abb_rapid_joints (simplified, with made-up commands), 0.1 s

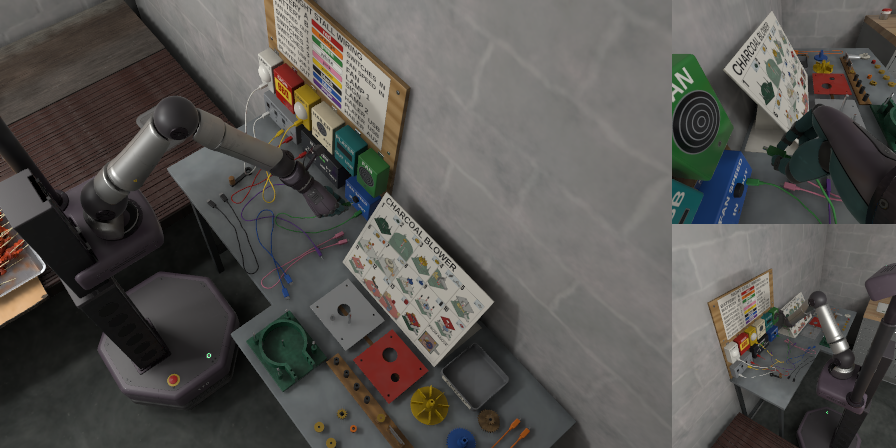R joints 24 44 2 96 84 -31 -4, 612 -315 181, 61 -12 -79, -19 -98 0, 1, tips 16 35 124, 16 58 125, 6 45 62, -10 43 56, -22 42 50. Torso joints 753. Base. Camera 27 -1000 1634, 32 39 -87, 79 -61 1
MoveAbsJ [23.7,43.7,2.2,95.6,83.9,-30.9,-4.0], v10, fine, tool0;
g_MoveTo 1.0;
Set_thumb [16.0,35.3,124.2];
Set_index [16.1,57.5,125.5];
Set_middle [6.4,45.1,62.3];
Set_ring [-10.0,42.9,55.7];
Set_little [-21.7,41.7,50.4];
Set_torso [753.1];
Set_base [0.0,0.0,0.0];

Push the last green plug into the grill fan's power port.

MoveAbsJ [26.1,42.5,2.2,94.8,74.8,-22.1,-4.3], v100, fine, tool0;
g_MoveTo 0.0;
Set_thumb [18.0,46.2,120.9];
Set_index [17.9,46.2,121.4];
Set_middle [6.3,45.0,62.1];
Set_ring [-10.2,43.2,55.5];
Set_little [-21.3,41.7,50.4];
Set_base [0.1,0.0,0.0];
